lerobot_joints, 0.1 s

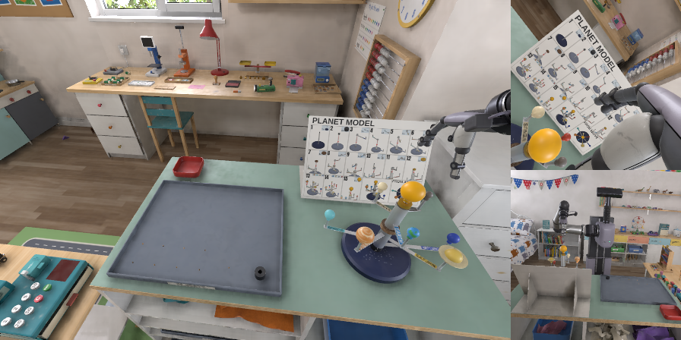R joints 116 86 105 98 -96 -96 19, 426 -411 1173, 0 0 -100, 99 -17 0, 81, tips 13 -11 103, 20 89 104, 5 90 105, -9 33 56. Torso joints 756. Base. Head -8 41. Camera 134 -15 1438, 75 -10 -65, -14 -99 0
{"j1.pos": 116.1, "j2.pos": 85.8, "j3.pos": 105.4, "j4.pos": 97.7, "j5.pos": -96.0, "j6.pos": -96.2, "j7.pos": 19.1, "grip.pos": 100, "thumb_x.pos": 12.6, "thumb_y.pos": -10.6, "thumb_z.pos": 103.2, "index_x.pos": 19.8, "index_y.pos": 88.9, "index_z.pos": 104.3, "middle_x.pos": 5.3, "middle_y.pos": 89.6, "middle_z.pos": 105.3, "ring_x.pos": -8.7, "ring_y.pos": 33.4, "ring_z.pos": 55.6, "t1.pos": 756.2, "forward.pos": 0.0, "left.pos": 0.0, "turn_left.pos": 0.0, "pan.pos": -8.0, "tilt.pos": 40.9}

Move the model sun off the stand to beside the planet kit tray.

{"j1.pos": 114.4, "j2.pos": 88.0, "j3.pos": 103.6, "j4.pos": 99.7, "j5.pos": -96.0, "j6.pos": -92.8, "j7.pos": 19.4, "grip.pos": 86, "thumb_x.pos": 12.6, "thumb_y.pos": 1.4, "thumb_z.pos": 104.2, "index_x.pos": 19.8, "index_y.pos": 80.9, "index_z.pos": 105.3, "middle_x.pos": 5.2, "middle_y.pos": 77.6, "middle_z.pos": 105.3, "ring_x.pos": -8.7, "ring_y.pos": 33.4, "ring_z.pos": 55.5, "t1.pos": 756.2, "forward.pos": 0.0, "left.pos": 0.0, "turn_left.pos": 0.0, "pan.pos": -8.0, "tilt.pos": 40.9}
